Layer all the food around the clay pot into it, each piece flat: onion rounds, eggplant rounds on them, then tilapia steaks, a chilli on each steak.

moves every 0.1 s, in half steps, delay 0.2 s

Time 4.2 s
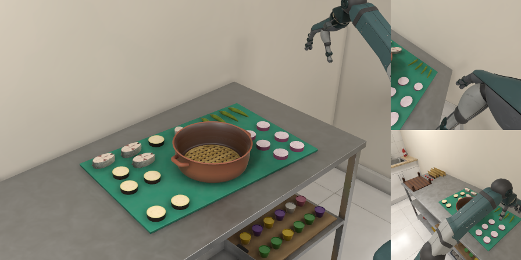C532 R600689672500600500455500589096t515488623i521606624m504606625e649685580

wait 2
R500502500e504486492
Re508474486
Re509462480
Re511456478
Re511450478
Re511448478
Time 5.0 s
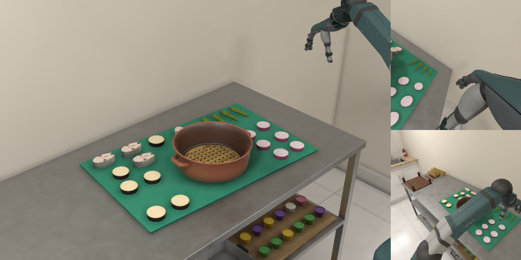C532 R600689672500600500455500589096t515488623i521606624m504606625e650680578

Re511444478
Re509442480
Re509442482
Re507444484
Re508448486
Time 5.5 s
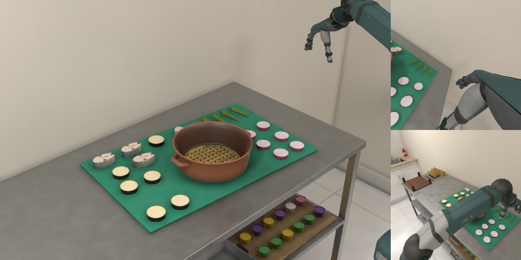C532 R600689672500600500455500589096t515488623i521606624m504606625e653667573

Re506450488
Re504454492
Re504458494
Re502466494
R500498500e502472496
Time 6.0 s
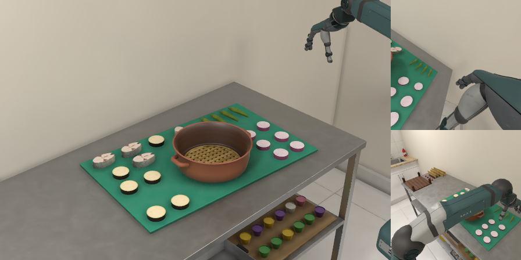C532 R600689672500600500455500589096t515488623i521606624m504606625e655654569

Re502478498
R500498500
hold
hold
hold
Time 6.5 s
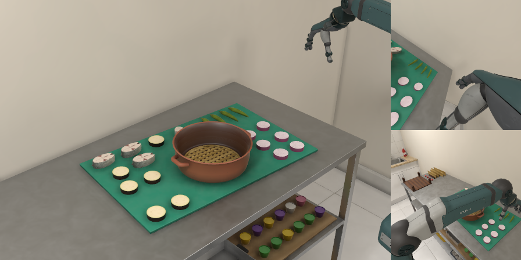C532 R600689672500600500455500589096t515488623i521606624m504606625e655647568

hold
B500500503
B498500509
B497500518
B495500528
R498498498 B494500537
B492500545
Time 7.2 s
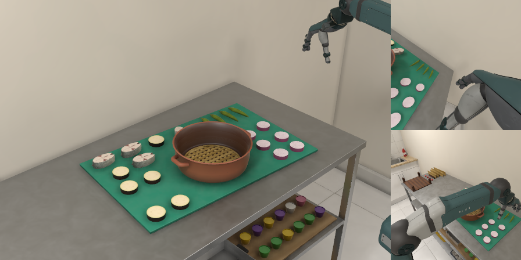C532 R598689670500600500454500589096t515488623i521606624m504606625e654647567

B491500553
R500500498 B490499560
B489499566
B487499571
B486499576
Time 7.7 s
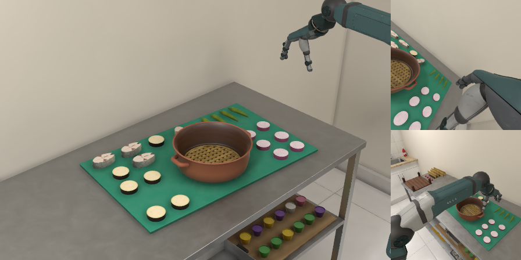C532 R575689650500600500439500579096t515488623i521606624m504606625e649647559

B486499581
B486499584
R498500500 B485499586
B485499588
B485499588
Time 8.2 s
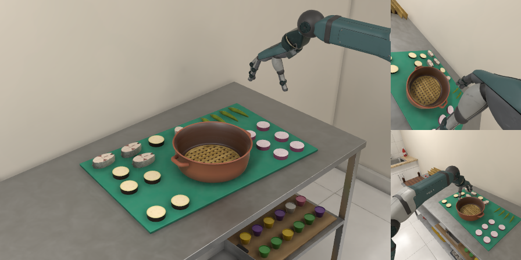C532 R550689616500600500422500562096t515488623i521606624m504606625e643647544

B485499588
R500500500 B485499586
B485499584
B486499580
B487499576
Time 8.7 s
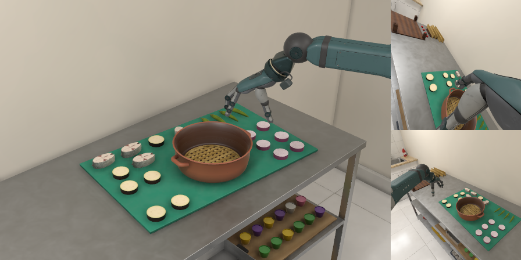C532 R530689560500600500405500533096t515488623i521606624m504606625e642647525

B488499571
R500500500 B489499565
B490499558
R500500502 B491499550
B492499543
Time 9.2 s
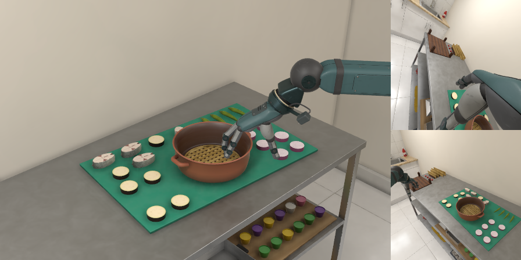C532 R528689518500600500400500509096t515488623i521606624m504606625e646647510

B494499535
R500500500 B496500526
B497500517
R498500504
hold
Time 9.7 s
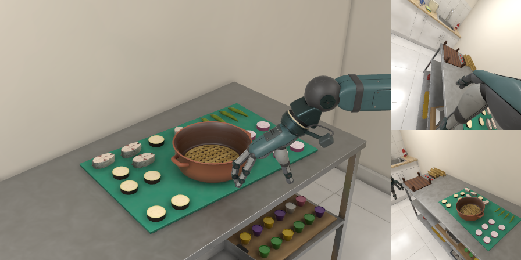C532 R533689490500600500400500492096t515488623i521606624m504606625e649647502

hold
hold
hold
hold
B504500497
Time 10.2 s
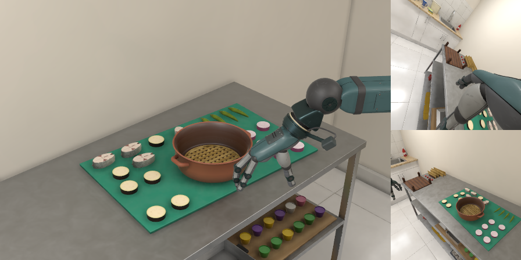C532 R534689488500600500400500491096t515488623i521606624m504606625e650647502

B512500489
B523500479
R494504502 B533499469
B543499461
R498500502 B551498454
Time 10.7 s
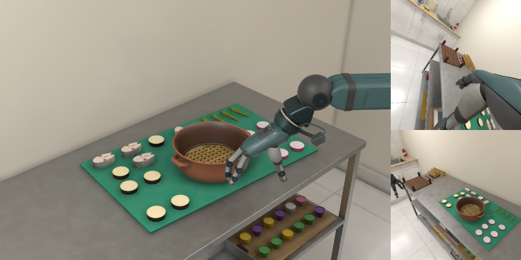C532 R527688494500600500400500495096t515488623i521606624m504606625e645647503

R498500502 B559497447
B564497440
B569496438
B571496435
R500500502 B573496433
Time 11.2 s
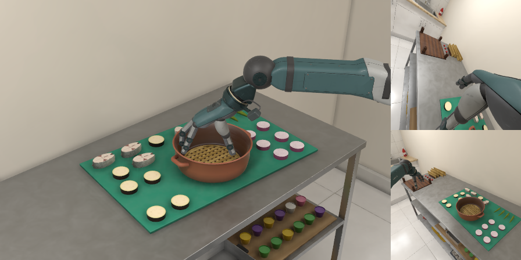C532 R499689526500600500401500513096t515488623i521606624m504606625e619647513

B572496435
B570496436
B566496440
B560496445
B553497452
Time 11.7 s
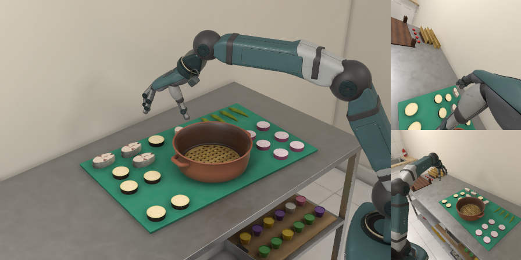C532 R473689574500600500407500536096t515488623i521606624m504606625e586647533

B545498460
B537498468
R502498498 B527499475
R502498498 B517499486
R502498496
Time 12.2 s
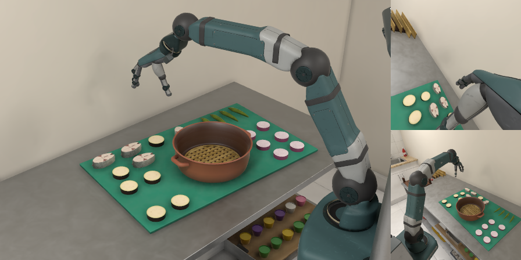C532 R462689609500600500413500550096t515488623i521606624m504606625e566647552

R502498496
hold
hold
hold
hold
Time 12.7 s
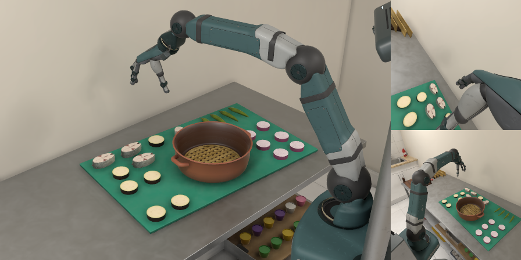C532 R461689611500600500414500551096t515488623i521606624m504606625e563647555

hold
hold
hold
R508502512500502500500t500508501i500493501m500492500
R517504527500506500500t500512501i500488501m500488500
R527508543500510500500t500513501i500486501m500488500
